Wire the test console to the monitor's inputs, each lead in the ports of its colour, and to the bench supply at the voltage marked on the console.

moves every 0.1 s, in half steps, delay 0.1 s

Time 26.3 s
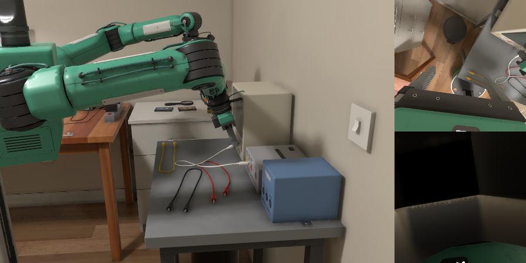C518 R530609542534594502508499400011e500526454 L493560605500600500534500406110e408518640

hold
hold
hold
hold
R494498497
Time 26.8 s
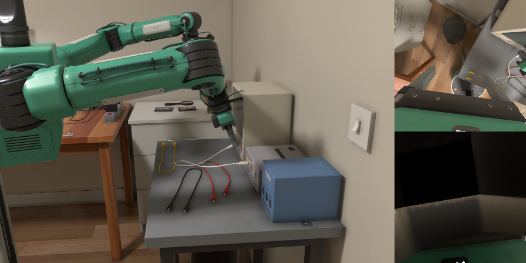C518 R530609542534594502508499400011e500526454 L493560605500600500534500406110e408518640

R489500497500500503500
R480506497
R473512496500500503500
R475522494500500506500
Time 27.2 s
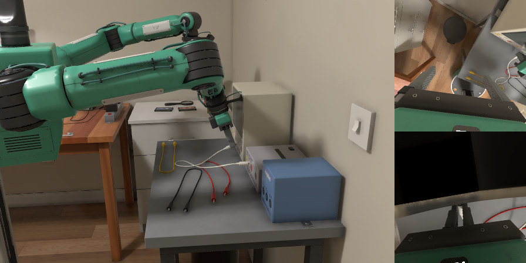C518 R526610542532595502508499400011e500526453 L493560605500600500534500406110e408518640

R480530494500500506500
R487530496500500506500
R493524496
R497516497500500503500
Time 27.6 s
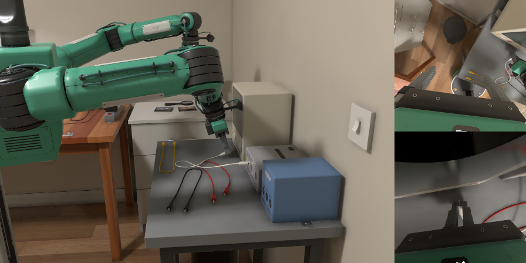C518 R523617542528596502508500400011e501530453 L493560605500600500534500406110e408518640

R497510497500500503500
hold
hold
R497506497500500500513
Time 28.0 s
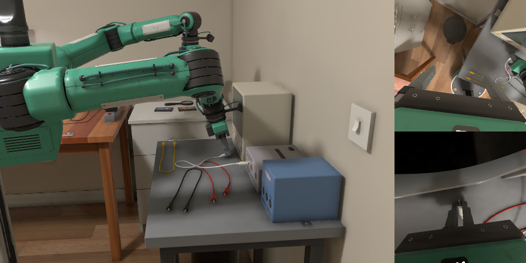C518 R523617542527596502508500400011e501531453 L493560605500600500534500406110e408518640

hold
hold
hold
R497496497500500497500
